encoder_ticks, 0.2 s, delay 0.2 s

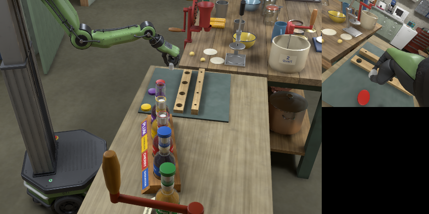R joints 20 2 77 -59 20, 614 -170 119, 5 17 -98, 96 -29 0, 8, tips 15 30 124, 16 62 125, 7 44 65, -10 42 57. Torso joints 869. Base. Camera 306 -1609 941, 14 79 -59, 98 -18 -1
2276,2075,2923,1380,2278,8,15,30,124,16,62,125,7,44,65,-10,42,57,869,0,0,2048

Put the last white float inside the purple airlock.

2229,2186,3090,1235,2453,0,16,42,121,18,49,121,7,45,63,-10,42,56,869,0,0,2048
